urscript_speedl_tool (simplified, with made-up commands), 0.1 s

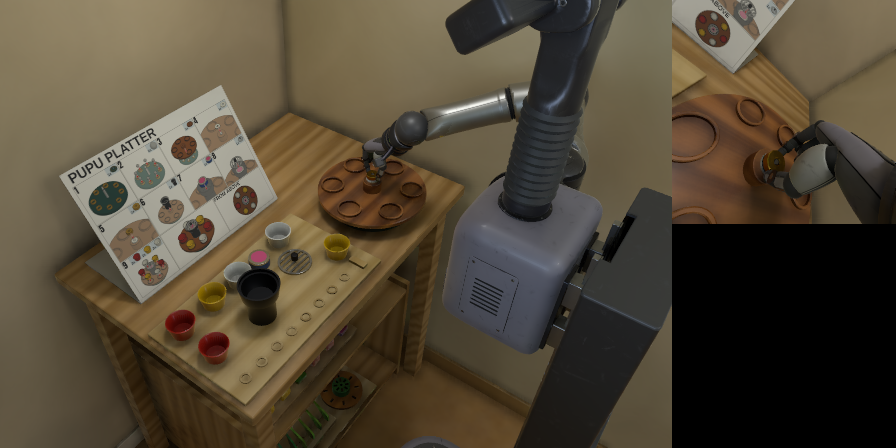R 87 881 1120, -2 100 1, -59 -2 81, 12, tips 12 21 104, 13 55 105, 6 38 53, -8 35 48. Base. Camera 975, 0 68 73, 100 0 0

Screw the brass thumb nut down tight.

speedl(in_tool([-0.003, -0.008, -0.008, 0.07, 0.06, 0.36]), a=5)
rq_move(255)
set_thumb([0.000, 0.000, 0.000])
set_index([0.000, 0.000, 0.000])
set_middle([0.000, 0.000, 0.000])
set_ring([0.000, 0.009, -0.009])
set_base([0.000, 0.000, 0.00])
